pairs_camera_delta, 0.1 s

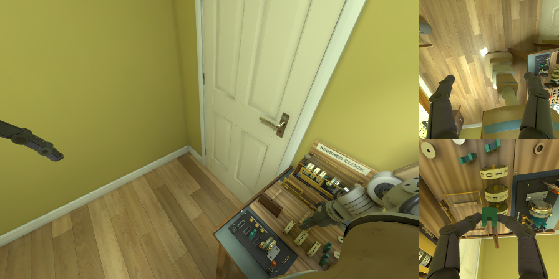R 356 304 620, -11 60 79, -88 31 -35, 24, tips 0 -20 145, 0 21 146. L -333 49 265, 0 77 64, 87 -32 38, 126, tips 0 75 146, 0 -74 147. Base. Head -30 40. Camera 738, 0 -76 -65

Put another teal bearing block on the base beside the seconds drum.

R: position x=-62 y=+5 z=-11 rotation rx=-0.1 ry=-3.4 rz=-2.9 grip=-14 thumb thumb_x=+0 thumb_y=+13 thumb_z=-5 index index_x=+0 index_y=-19 index_z=-7 | L: position x=+0 y=+0 z=+0 | base forward=+0 left=+0 turn_left=+0.0 | head pan=+0.1 tilt=+0.0
